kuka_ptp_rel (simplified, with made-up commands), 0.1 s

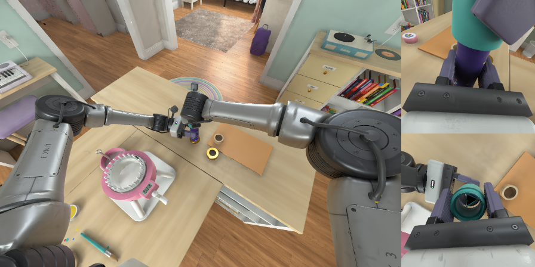R joints 103 -6 -110 83 -100 56 62, 537 181 169, 40 25 -88, 54 -84 1, 52. L joints 85 49 -126 90 -147 -50 38, 532 178 87, 14 -99 -5, -99 -14 0, 39. Torso joints 246. Camera 223 25 620, 48 19 -85, 37 -93 0

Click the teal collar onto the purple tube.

R: PTP_REL {A1 -0.23, A2 -0.12, A3 -0.14, A4 -0.10, A5 -0.24, A6 -0.12, A7 0.15}
R: GRIP(42.1)
L: GRIP(33.9)
